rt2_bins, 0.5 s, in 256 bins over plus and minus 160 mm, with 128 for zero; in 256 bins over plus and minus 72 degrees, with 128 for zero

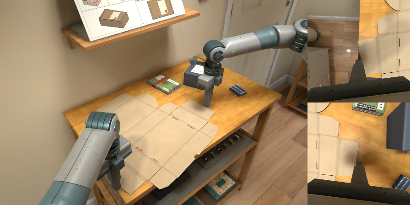R 603 -291 12, 0 -1 -100, 0 -100 1, 0. L 603 245 12, 0 1 -100, 0 -100 -1, 0. Base. Camera 224 455 668, 54 -57 -62, -74 -67 -3

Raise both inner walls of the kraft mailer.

0 132 134 143 126 128 128 254 131 128 143 129 128 128 255 128 128 128
